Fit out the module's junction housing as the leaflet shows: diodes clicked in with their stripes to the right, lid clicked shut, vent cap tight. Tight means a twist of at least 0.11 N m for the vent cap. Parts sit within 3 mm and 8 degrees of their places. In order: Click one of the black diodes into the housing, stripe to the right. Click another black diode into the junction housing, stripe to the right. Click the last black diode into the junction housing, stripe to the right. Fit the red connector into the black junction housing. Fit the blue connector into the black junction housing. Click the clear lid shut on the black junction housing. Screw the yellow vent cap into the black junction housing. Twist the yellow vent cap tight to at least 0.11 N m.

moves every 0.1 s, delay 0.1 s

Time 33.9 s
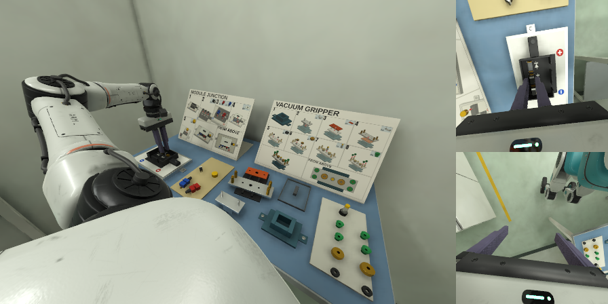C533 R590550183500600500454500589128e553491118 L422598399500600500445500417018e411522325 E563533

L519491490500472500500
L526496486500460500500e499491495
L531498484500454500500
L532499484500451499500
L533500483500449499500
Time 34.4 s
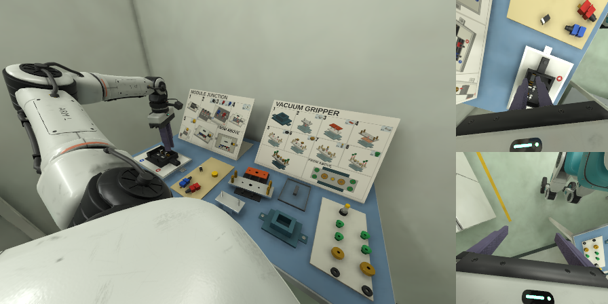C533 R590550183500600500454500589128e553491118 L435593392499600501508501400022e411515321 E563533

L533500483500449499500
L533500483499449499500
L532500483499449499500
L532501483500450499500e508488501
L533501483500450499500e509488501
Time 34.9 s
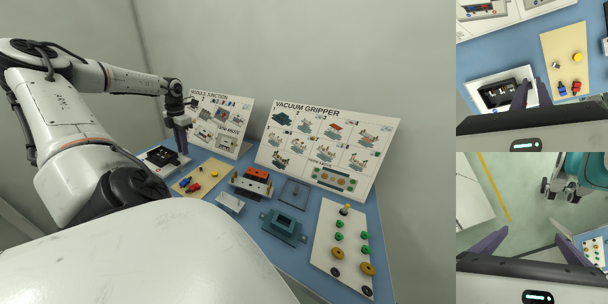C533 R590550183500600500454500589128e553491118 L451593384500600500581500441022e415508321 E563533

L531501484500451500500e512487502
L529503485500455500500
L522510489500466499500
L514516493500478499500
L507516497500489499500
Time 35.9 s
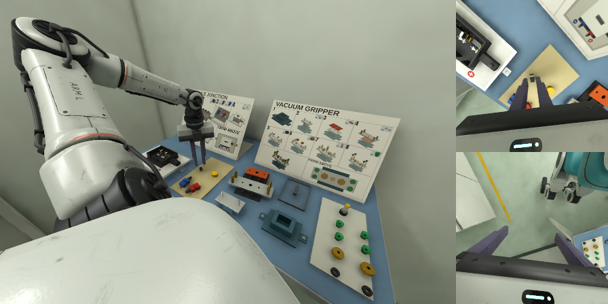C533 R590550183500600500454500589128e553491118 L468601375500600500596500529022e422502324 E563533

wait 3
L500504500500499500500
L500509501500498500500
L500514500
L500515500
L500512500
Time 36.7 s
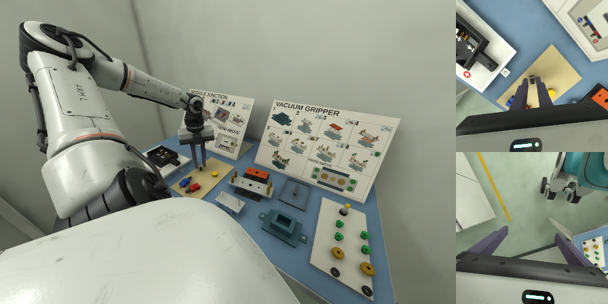C533 R590550183500600500454500589128e553491118 L468606375500600500595500531022e423504326 E563533

L500509500500500500478
hold
hold
L500500500
hold
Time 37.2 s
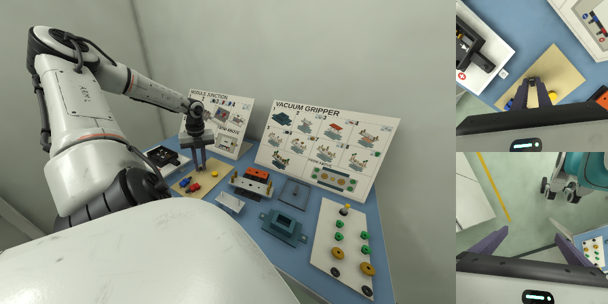C533 R590550183500600500454500589128e553491118 L468608375500600500595500531011e423505327 E563533

hold
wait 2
L500495500
L500488500
L500479500
L499472501500501500500
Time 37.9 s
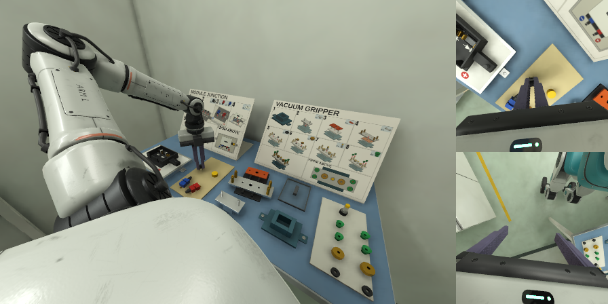C533 R590550183500600500454500589128e553491118 L468603375500600500595500531011e423503325 E563533

L496472502499507500500
L492476504499516500500
L485485508500529500500
L478493510500540500500
L475499512500546500500
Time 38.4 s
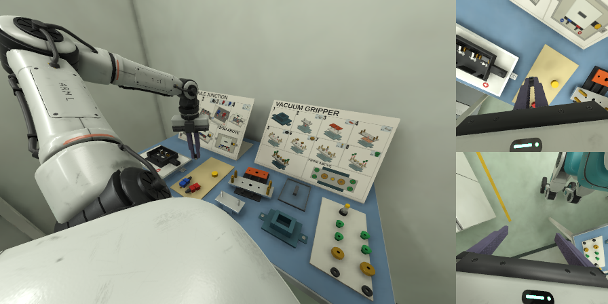C533 R590550183500600500454500589128e553491118 L462593378501600500599499490011e418503321 E563533

L473500514501549501500
L473500513501551501500
L473500513500551501500
L473501513500551500500
L472501513500551500500
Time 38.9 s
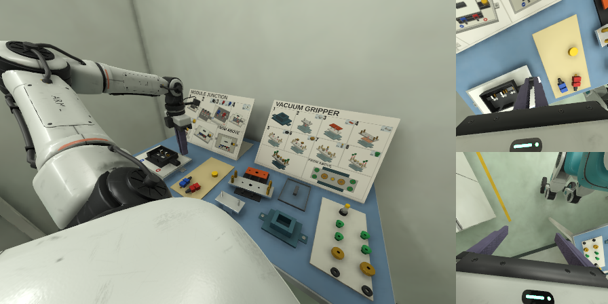C533 R590550183500600500454500589128e553491118 L447593385501600500550500414011e412511320 E563533

L472500513500551501500
L473500513500550501500
L475501513500549500500e495515502
L476503512501545500500
L481509509501534501500
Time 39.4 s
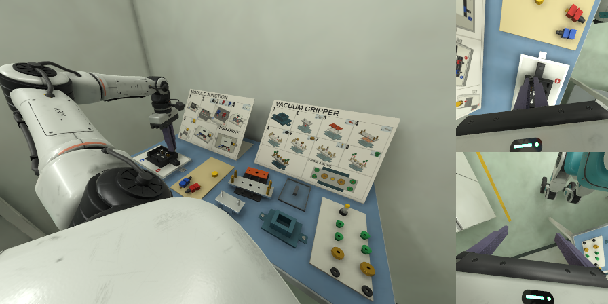C533 R590550183500600500454500589128e553491118 L434593392501600500470500405011e410517321 E563533

L489514505500522501500
L495514503500511501500
L498510501
L500505500
hold
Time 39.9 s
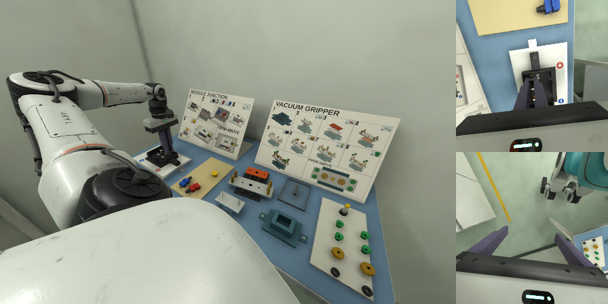C533 R590550183500600500454500589128e553491118 L430599394500600500444500417011e409520322 E563533

hold
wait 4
L500502500
L499504500
L500505500500501500500
L500506500
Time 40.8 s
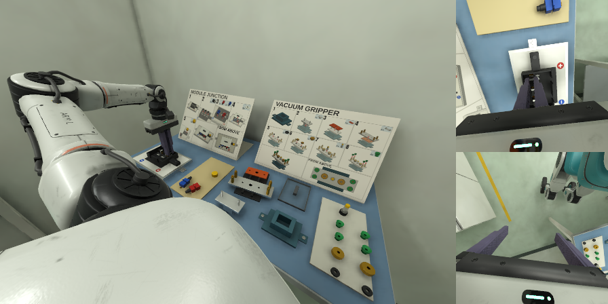C533 R590550183500600500454500589128e553491118 L430600394500600500444500417011e409521322 E563533

L500506500
L500506500
L500505500
L500505500
hold
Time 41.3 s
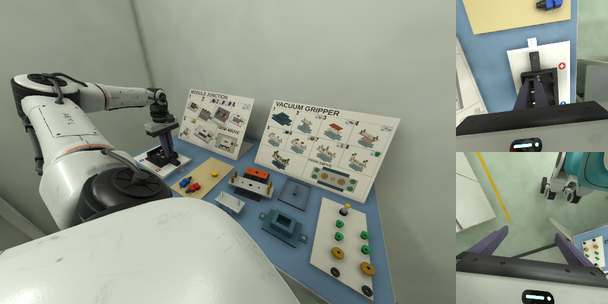C533 R590550183500600500454500589128e553491118 L430603394500600500444500417011e409521323 E563533

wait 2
L500507500
L500511500
L500515500
L500517500
L500518500
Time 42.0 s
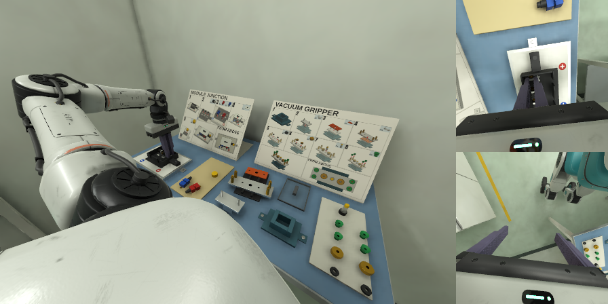C533 R590551183500600501454499589128e553491119 L429604395500600501444501417011e409522324 E563533

hold
hold
L500510500
L500504500
L500502500499500500500
hold
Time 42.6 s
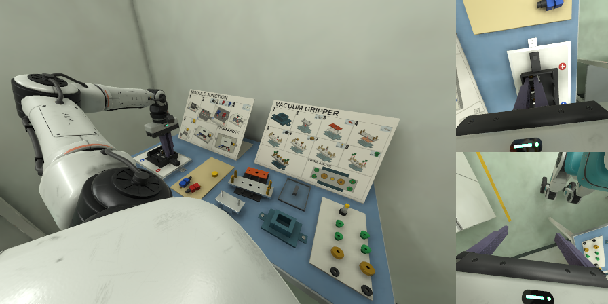C533 R590550183500600500454500589128e553491118 L430604394500600500444500417011e409521323 E563533

hold
L500500500
L500498500
L500497500
hold
hold
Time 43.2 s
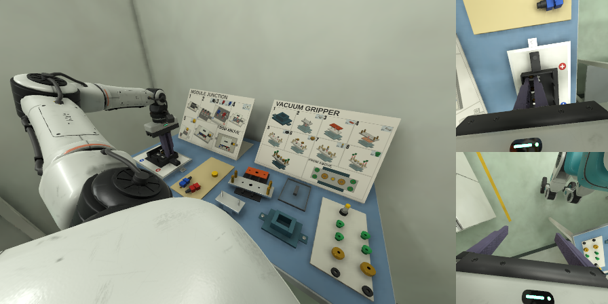C533 R590550183500600500454500589128e553491118 L430604393500600500444500417011e410521322 E563533

L500498500
L500500500500500500510
L500500500500500500507
hold
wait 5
L500497500
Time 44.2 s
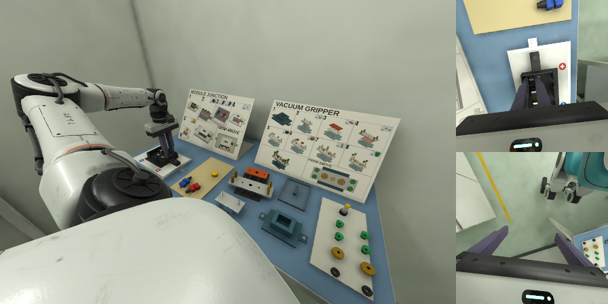C533 R590550183500600500454500589128e553491118 L430604394500600500444500417018e410521323 E563533

L500493500
L500487500
L501483499500499500516
L504482494500496500500e497496495
L511484487500490500500e495494491
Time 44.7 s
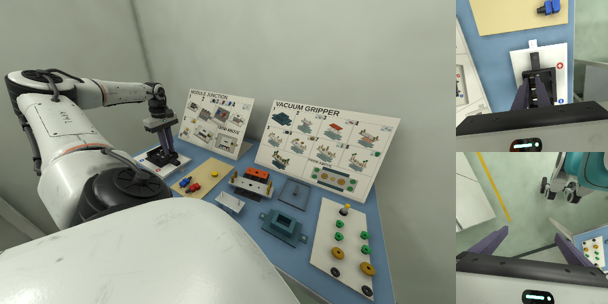C533 R590550183500600500454500589128e553491118 L430597393500600500446500416019e409519321 E563533

L522489476500480500500
L532495464500472500500
L539498457499466500500
L542500454499462500500
L543501452499461499500
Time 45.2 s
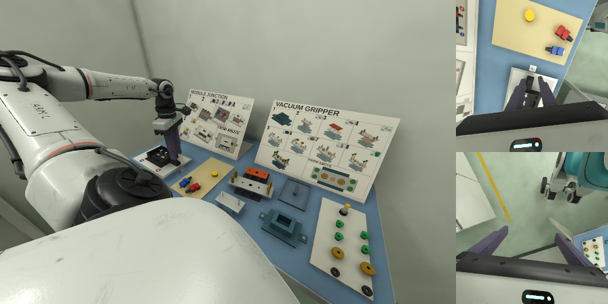C533 R590550183500600500454500589128e553491118 L448593374499600500497500400034e407510313 E563533

L543501452500462499500e502484489
L541502455500464499500
L537505459499467499500
L527511470499476499500
L517517482499485499500
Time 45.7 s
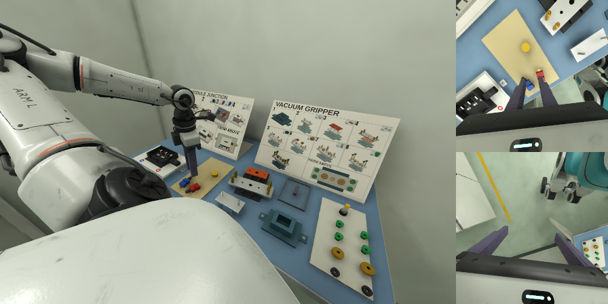C533 R590550183500600500454500589128e553491118 L467596352499600501555501416034e411502310 E563533

L508516492499493499500
L503512498
L501506500500500499500
hold
hold
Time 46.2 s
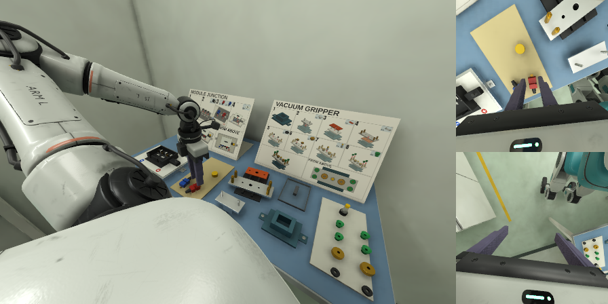C533 R590550183500600500454500589128e553491118 L470601349500600500560500420034e412502313 E563533

L500500500
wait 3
L500505500500499500500
L501509501
L501513501500499500500
L500514500
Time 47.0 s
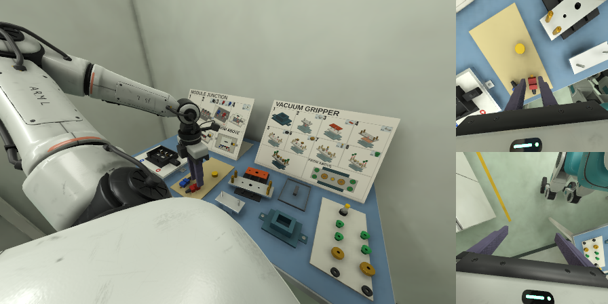C533 R590550183500600500454500589128e553491118 L470604350500600500561500421034e413503314 E563533

L500513499
L500509500500500500466
L500505500
hold
hold
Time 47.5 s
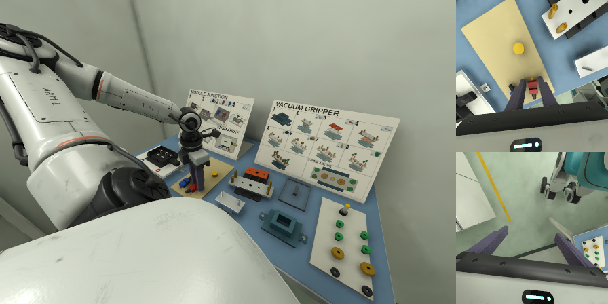C533 R590550183500600500454500589128e553491118 L470609350500600500561500421034e414504316 E563533

hold
hold
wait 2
L500495500
L500489500
L500480500
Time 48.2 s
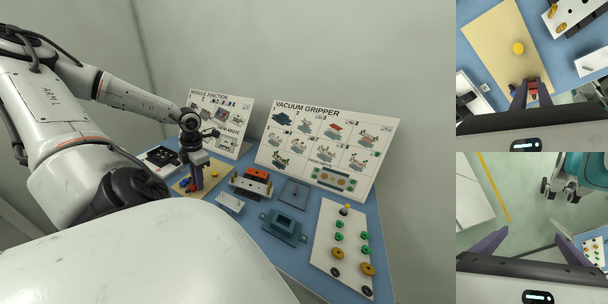C533 R590550183500600500454500589128e553491118 L470607350500600500561500421023e413503315 E563533

L499474501
L494473505500499500500
L487476510499497500500
L475484520499495500500
L463492530500493500500
